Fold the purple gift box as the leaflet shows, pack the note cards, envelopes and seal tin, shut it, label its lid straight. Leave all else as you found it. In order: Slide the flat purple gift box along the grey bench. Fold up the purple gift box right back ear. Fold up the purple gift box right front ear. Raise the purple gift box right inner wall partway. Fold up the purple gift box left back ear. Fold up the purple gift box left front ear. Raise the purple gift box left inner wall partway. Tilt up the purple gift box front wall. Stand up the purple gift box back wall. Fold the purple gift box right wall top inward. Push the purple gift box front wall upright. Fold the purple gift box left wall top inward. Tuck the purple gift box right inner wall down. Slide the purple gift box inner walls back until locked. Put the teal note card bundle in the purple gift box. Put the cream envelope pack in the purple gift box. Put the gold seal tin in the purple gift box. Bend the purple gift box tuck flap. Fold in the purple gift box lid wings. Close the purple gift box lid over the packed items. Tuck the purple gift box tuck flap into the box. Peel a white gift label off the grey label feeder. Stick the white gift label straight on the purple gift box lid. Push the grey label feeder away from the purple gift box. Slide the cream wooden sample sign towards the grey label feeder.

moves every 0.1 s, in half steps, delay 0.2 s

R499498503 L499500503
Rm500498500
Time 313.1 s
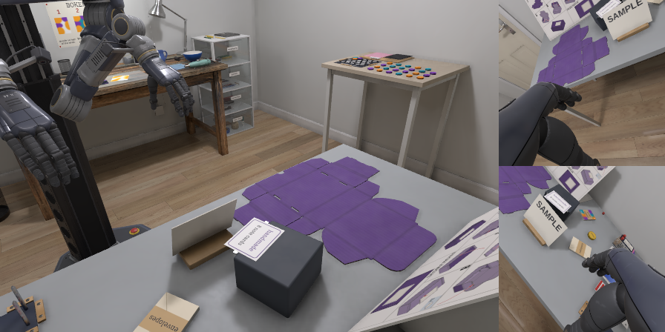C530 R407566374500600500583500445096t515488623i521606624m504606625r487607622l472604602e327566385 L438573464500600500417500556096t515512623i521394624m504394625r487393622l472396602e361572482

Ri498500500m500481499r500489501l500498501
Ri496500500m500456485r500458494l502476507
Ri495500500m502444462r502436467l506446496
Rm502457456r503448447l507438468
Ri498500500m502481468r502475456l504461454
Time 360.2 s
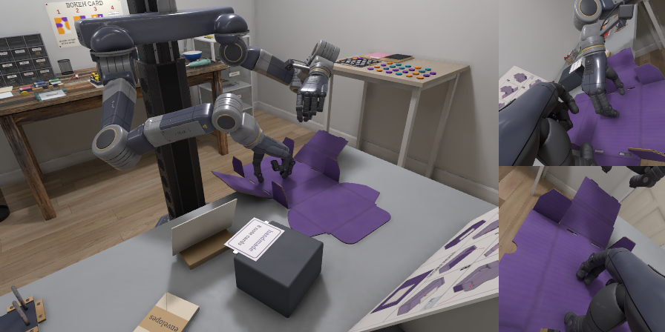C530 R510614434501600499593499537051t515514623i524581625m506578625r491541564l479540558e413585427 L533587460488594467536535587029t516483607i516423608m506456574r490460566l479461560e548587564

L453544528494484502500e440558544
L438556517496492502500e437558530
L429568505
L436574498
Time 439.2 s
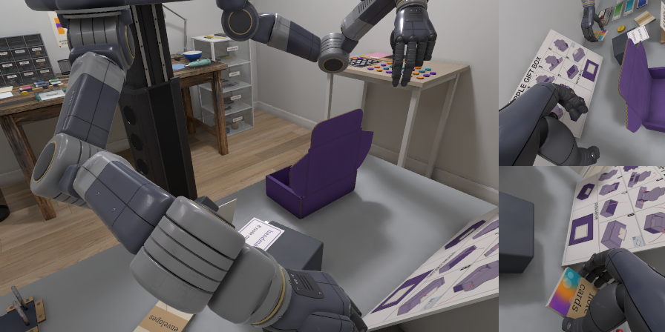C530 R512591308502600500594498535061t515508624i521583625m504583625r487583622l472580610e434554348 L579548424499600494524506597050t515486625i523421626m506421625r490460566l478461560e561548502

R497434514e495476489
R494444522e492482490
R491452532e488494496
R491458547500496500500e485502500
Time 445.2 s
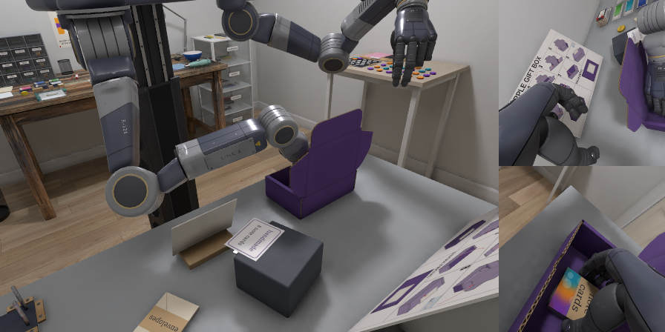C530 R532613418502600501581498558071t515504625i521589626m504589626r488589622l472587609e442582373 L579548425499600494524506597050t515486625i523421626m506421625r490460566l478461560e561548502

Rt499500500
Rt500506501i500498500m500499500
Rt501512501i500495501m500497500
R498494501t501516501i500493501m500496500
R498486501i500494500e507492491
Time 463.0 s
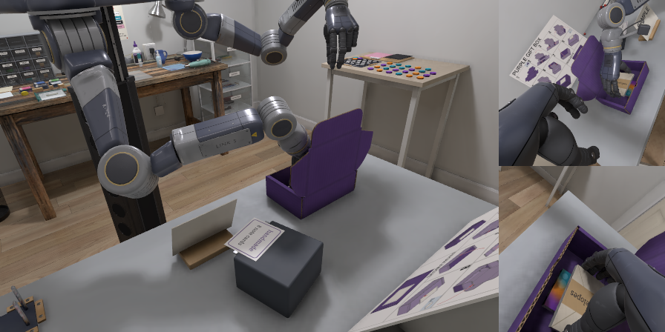C530 R532610418502600501581498558094t515490624i521599625m504600625r488599622l473594607e439574379 L554548470501600494499506600050t515486625i523421626m506421625r490460566l478461560e517548541

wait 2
Rt500508502i500495501m500498500r500499500
Rt500499500i500499500m500499500r500500501
Rt500499500i500502500m500502500r500502500l500502500
Rt500498499i500503500m500503500r500503500l500503499
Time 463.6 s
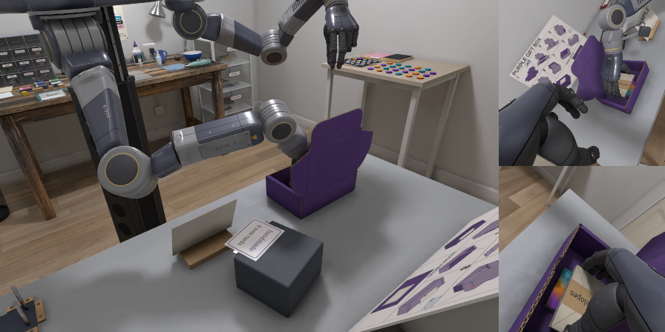C530 R532611418502600501581498558095t515489624i521599625m504600625r488599621l473594607e438575379 L554548470501600494499506600050t515486625i523421626m506421625r490460566l478461560e517548541

Rt500498499m500505500r500504500l500504498
Rt500495498i500509498m500508499r500509499l500508496
Rt500496498i500508497m500507498r500509498l499512493
Rt500498499i500506498r500506498l499510494
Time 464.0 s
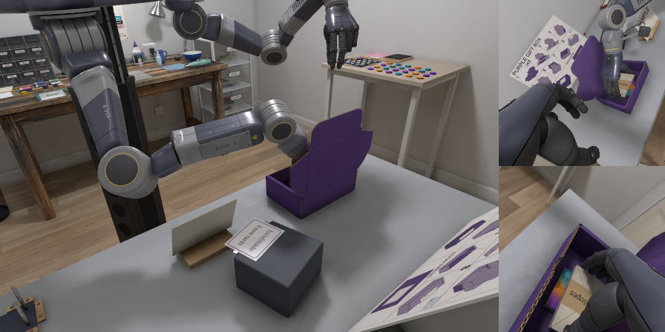C530 R532611418502600501581498558096t515486622i521602625m504604625r487603622l473596606e438575379 L554548470501600494499506600050t515486625i523421626m506421625r490460566l478461560e517548541

Ri500500499m500502499l500505497
Rt501501500m500501500
hold
Rt501500500i500504498l499503498
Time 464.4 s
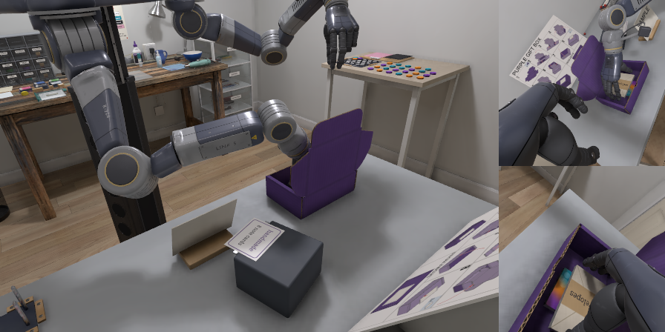C530 R532611418502600501581498558096t515484621i521607624m504610623r487610620l473605602e438575379 L554548470501600494499506600050t515486625i523421626m506421625r490460566l478461560e517548541

Rt499500500l499502499
R497496499
R496482502
R496458502
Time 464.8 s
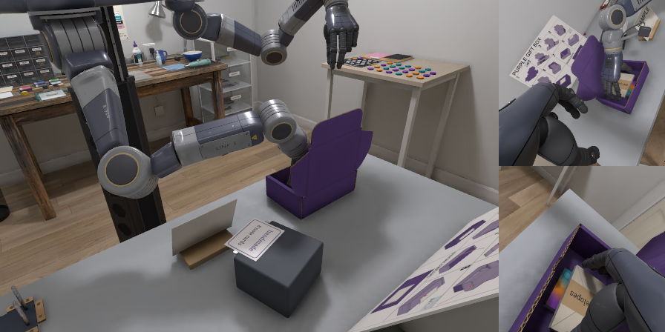C530 R532611418502600501581498558096t516484621i521606624m504610623r487610620l472608600e438575379 L554548470501600494499506600050t515486625i523421626m506421625r490460566l478461560e517548541

R491440506
R485432510
R476430510500502500500t500508503i500490501m500492502r500492502l501491505e508478482
R461432505500504500500t500512503i500487501m500488502r500488502l501488507
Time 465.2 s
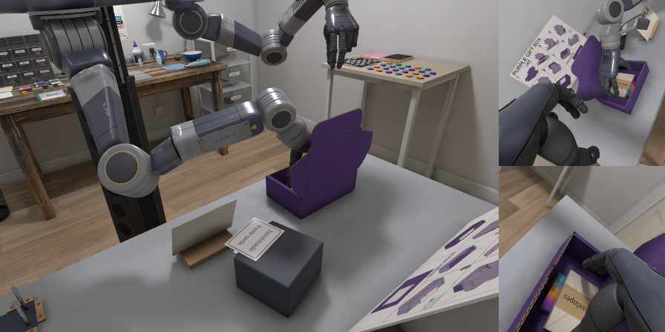C530 R531603418502600501581498558096t515484621i521606624m504610623r487610620l472608600e439573378 L554548470501600494499506600050t515486625i523421626m506421625r490460566l478461560e517548541

R443438493501512502500i500490501
R428446477501520502500t500507501i500496500m500489501r500488500l500496502
R417454467500526500500t500502500i500495500m500490500r500495500l500497501
R413456462500528500500t500504500i500495500m500495500r500495500l500496502
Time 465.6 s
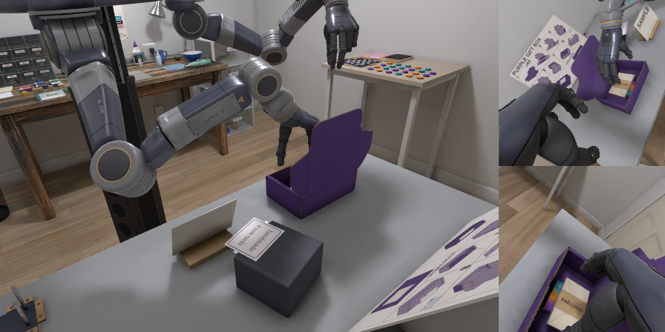C530 R521587418502600501585498553086t515495624i521594625m504599625r487599622l472597606e435571373 L554548470500600494499506600050t515486625i523421626m506421625r490460566l478461560e517548541

R413456460501528502500t500506500m500496500r500496500l500497501
R413456460501528502500m500498500e447504487
R431466470499522503500t500502500i500499500m500499500
R466484486t500505501i500497500m500498500
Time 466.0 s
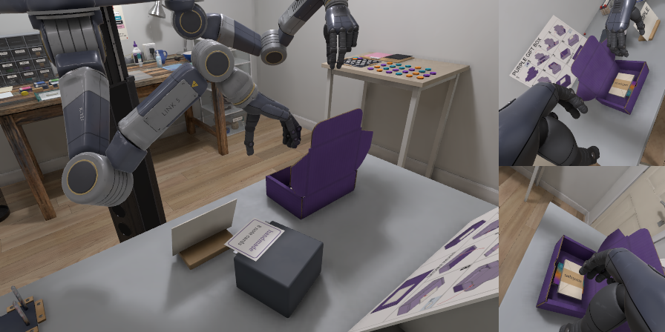C530 R503577410503600501594497534074t515501624i521589625m504591625r488591621l473592608e422574371 L554548470501600494499506600050t515486625i523421626m506421625r490460566l478461560e517548541

Rt500501500i501500500m499500500
Rt500502500i500501500m500499500
R500500500500500500500
R494500474500508500500i500498500r500498500l500498501
